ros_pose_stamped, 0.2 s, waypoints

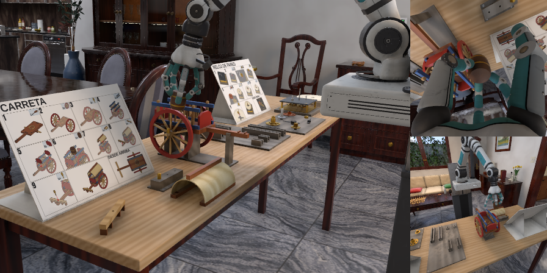R 612 154 1047, 22 5 -97, 95 19 22, 40, tips 0 -27 145, 89 -29 145, 18 23 146, -16 23 145, -92 -30 144. Base. Camera -82 1272 1276, 46 -85 -27, -88 -48 3
pose: {position: {x: 0.6124, y: 0.1539, z: 1.0466}, orientation: {x: 0.628, y: 0.770, z: 0.090, w: 0.067}}
gripper: {position: 0.0402}
thumb: {thumb_x: 0.0000, thumb_y: -0.0272, thumb_z: 0.1452}
index: {index_x: 0.0887, index_y: -0.0288, index_z: 0.1447}
middle: {middle_x: 0.0180, middle_y: 0.0233, middle_z: 0.1459}
ring: {ring_x: -0.0162, ring_y: 0.0225, ring_z: 0.1450}
little: {little_x: -0.0917, little_y: -0.0295, little_z: 0.1444}
base: {forward: 0.0000, left: 0.0000, turn_left: 0.000}

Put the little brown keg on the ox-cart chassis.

pose: {position: {x: 0.6342, y: 0.1119, z: 1.0666}, orientation: {x: 0.661, y: 0.742, z: 0.089, w: 0.075}}
gripper: {position: 0.0252}
thumb: {thumb_x: 0.0000, thumb_y: -0.0136, thumb_z: 0.1388}
index: {index_x: 0.0888, index_y: -0.0290, index_z: 0.1446}
middle: {middle_x: 0.0076, middle_y: 0.0115, middle_z: 0.1389}
ring: {ring_x: -0.0068, ring_y: 0.0151, ring_z: 0.1400}
little: {little_x: -0.0914, little_y: -0.0293, little_z: 0.1446}
